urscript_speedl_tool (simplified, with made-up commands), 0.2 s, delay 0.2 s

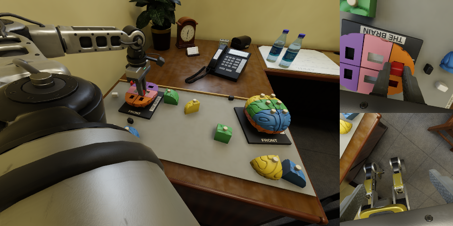R 307 128 -64, 0 100 0, 58 0 -81, 110. L -116 363 498, 0 100 1, -29 1 -96, 21. Base. Head 54 45. Camera 1231, 0 71 71, 100 0 0

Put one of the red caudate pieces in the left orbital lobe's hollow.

right: speedl(in_tool([0.000, 0.000, 0.000, 0.00, 0.00, 0.00]), a=5)
right: rq_move(0)
left: speedl(in_tool([-0.003, 0.002, 0.008, 0.02, 0.01, 0.05]), a=5)
left: rq_move(255)
set_base([0.000, 0.000, 0.00])
set_head([0.00, 0.00])
